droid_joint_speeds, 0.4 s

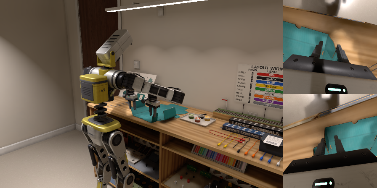R joints 62 52 -83 128 63 -84 79, 338 -159 62, 9 6 -99, 6 100 6, 29. L joints 76 34 -97 120 68 -79 85, 350 72 62, 9 -7 -99, 5 100 -7, 44. Torso joints 470. Base. Camera -851 -1157 647, 70 66 -26, 68 -73 -1

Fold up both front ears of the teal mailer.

[0.00, 0.04, 0.02, 0.01, 0.02, 0.01, -0.02, 1.00, -0.06, -0.03, 0.07, -0.02, -0.01, 0.12, 0.01, 0.60, 0.000, 0.000, 0.000, 0.000]
